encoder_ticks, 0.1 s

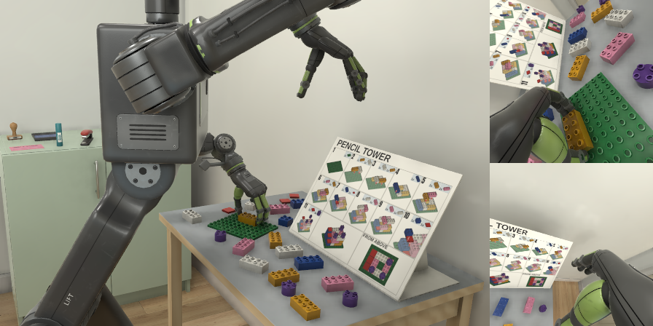R joints 119 9 -86 115 84 -96 105, 355 52 428, 0 0 -100, 100 0 0, 96, tips 15 -12 123, 21 106 124, 4 106 125, -13 107 122, -28 104 102. L joints -47 24 32 117 72 -58 -67, 204 375 24, 7 4 -100, -78 62 -3, 57, tips 14 -8 124, 23 -80 125, 6 -80 124, -10 -43 56, -22 -42 50. Torso joints 472. Base. Camera 182 -990 549, 0 97 -26, 100 1 3
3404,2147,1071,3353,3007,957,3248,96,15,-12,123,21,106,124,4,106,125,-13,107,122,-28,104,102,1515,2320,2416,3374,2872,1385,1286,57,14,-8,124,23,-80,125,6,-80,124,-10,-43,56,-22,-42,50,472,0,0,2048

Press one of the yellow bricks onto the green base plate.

3405,2144,1071,3349,3008,957,3245,96,15,-12,123,21,106,124,4,106,125,-13,107,122,-28,104,102,1523,2317,2402,3336,2887,1391,1253,42,18,-49,115,22,-59,121,6,-61,119,-10,-42,56,-22,-41,51,471,0,0,2048
